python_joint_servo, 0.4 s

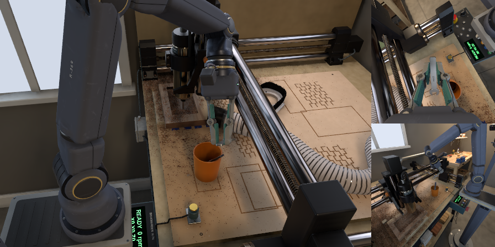R joints -22 12 13 111 -30 86 -18, 392 58 224, -7 -61 -79, -90 37 -21, 13. Camera 238 -408 681, 12 75 -65, 99 -16 1
arm.servo_j([-0.378, 0.206, 0.235, 1.941, -0.525, 1.500, -0.314])
arm.gripper.move(0.013)

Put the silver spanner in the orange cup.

arm.servo_j([-0.470, 0.288, 0.296, 1.899, -0.657, 1.602, -0.416])
arm.gripper.move(0.000)
